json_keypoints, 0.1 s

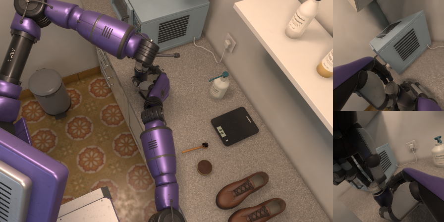R 740 544 87, -20 86 -47, 97 22 0, 65, tips 26 33 218, 42 125 219, 11 124 219, -18 75 98, -39 73 89. L 738 553 188, 1 6 -100, -17 -98 -7, 54, tips 27 -39 218, 42 -118 219, 11 -120 219, -18 -75 98, -39 -74 89. Camera 380 -246 1344, 27 38 -88, 90 -43 8
{"right": {"points": [764.0, 440.9, 143.4, 698.8, 534.3, 86.8, 781.4, 553.4, 86.6], "thumb": [26.3, 33.4, 217.7], "index": [41.6, 124.6, 219.4], "middle": [10.7, 124.0, 218.7], "ring": [-17.7, 74.8, 98.3], "little": [-38.8, 73.2, 88.7]}, "left": {"points": [736.4, 544.9, 308.2, 731.2, 516.2, 186.0, 744.0, 589.0, 190.8], "thumb": [27.2, -39.1, 217.6], "index": [42.4, -118.4, 219.3], "middle": [10.9, -120.5, 219.0], "ring": [-17.9, -75.4, 97.8], "little": [-39.0, -73.6, 88.7]}}

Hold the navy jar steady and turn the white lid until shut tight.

{"right": {"points": [764.2, 440.4, 142.3, 706.1, 535.5, 85.6, 774.3, 551.3, 85.4], "thumb": [29.2, 72.3, 208.6], "index": [39.4, 103.9, 214.6], "middle": [9.9, 106.3, 213.0], "ring": [-18.0, 75.2, 98.3], "little": [-37.8, 72.6, 88.7]}, "left": {"points": [737.1, 551.8, 304.2, 732.7, 523.6, 183.9, 743.0, 582.1, 184.5], "thumb": [30.9, -76.4, 208.3], "index": [39.6, -100.4, 214.3], "middle": [10.5, -103.6, 213.6], "ring": [-18.4, -75.9, 97.2], "little": [-37.7, -73.6, 89.5]}}
